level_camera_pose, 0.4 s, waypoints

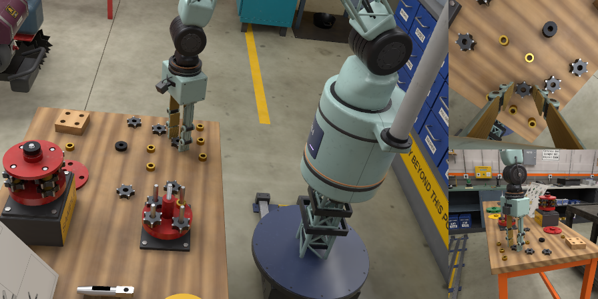R -19 898 1139, 0 100 0, -53 0 85, 56. Camera 924, 8 63 77, 99 -13 0
R495724535500600500447500585056

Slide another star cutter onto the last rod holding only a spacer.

R495724535500600500447500585016
